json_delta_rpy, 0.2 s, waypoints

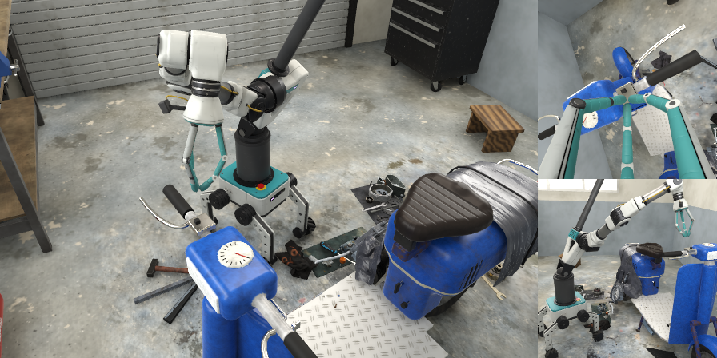R 520 -759 1066, 12 -34 -93, -23 91 -36, 5, tips 0 -9 199, 8 4 200, -7 4 199. Base. Camera 1129 -1244 1680, -50 61 -62, 77 64 0

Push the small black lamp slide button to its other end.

{"arm": {"position": {"x": -2.2, "y": -9.8, "z": -19.4}, "thumb": {"thumb_x": 0.0, "thumb_y": 0.5, "thumb_z": -0.3}, "index": {"index_x": -0.1, "index_y": 0.0, "index_z": 0.0}, "middle": {"middle_x": -0.3, "middle_y": 0.1, "middle_z": 0.1}}, "base": {"forward": -0.1, "left": 0.0, "turn_left": 0.0}}
